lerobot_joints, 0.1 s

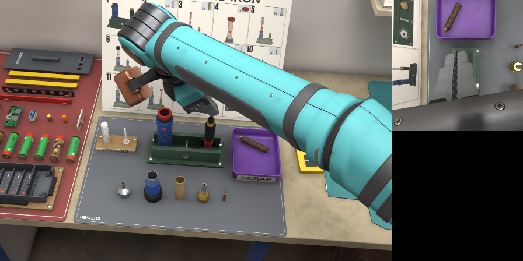R joints -5 13 89 -26 95 -56, 733 -42 158, -24 -46 -85, -89 46 0, 2. Camera 291 373 814, 49 -42 -77, -60 -80 5
{"j1.pos": -4.8, "j2.pos": 13.2, "j3.pos": 89.2, "j4.pos": -26.4, "j5.pos": 95.1, "j6.pos": -55.8, "grip.pos": 2}

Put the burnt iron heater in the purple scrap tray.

{"j1.pos": -4.6, "j2.pos": 12.8, "j3.pos": 87.2, "j4.pos": -25.7, "j5.pos": 96.8, "j6.pos": -57.0, "grip.pos": 0}
